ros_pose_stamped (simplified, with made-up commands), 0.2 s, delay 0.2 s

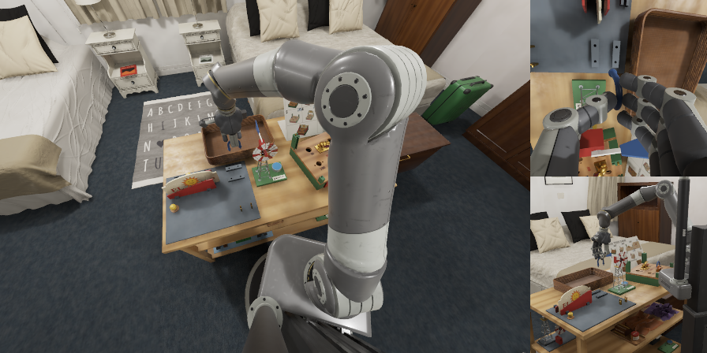R 489 438 283, 17 11 -98, 83 52 20, 6, tips 0 -15 176, 30 10 177, 0 15 179, -30 9 177. Camera 7 174 837, 51 13 -85, 25 -97 0
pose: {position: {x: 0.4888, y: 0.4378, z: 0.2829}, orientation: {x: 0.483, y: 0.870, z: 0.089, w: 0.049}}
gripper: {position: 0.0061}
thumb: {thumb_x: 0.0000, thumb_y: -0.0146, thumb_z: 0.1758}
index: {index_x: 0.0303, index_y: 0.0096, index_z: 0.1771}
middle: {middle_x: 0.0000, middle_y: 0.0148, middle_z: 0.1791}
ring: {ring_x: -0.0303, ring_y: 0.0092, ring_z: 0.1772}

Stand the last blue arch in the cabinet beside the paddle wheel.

pose: {position: {x: 0.4732, y: 0.3836, z: 0.3721}, orientation: {x: 0.473, y: 0.875, z: 0.087, w: 0.047}}
gripper: {position: 0.0000}
thumb: {thumb_x: 0.0000, thumb_y: -0.0118, thumb_z: 0.1743}
index: {index_x: 0.0303, index_y: 0.0098, index_z: 0.1770}
middle: {middle_x: 0.0000, middle_y: 0.0111, middle_z: 0.1779}
ring: {ring_x: -0.0303, ring_y: 0.0100, ring_z: 0.1771}
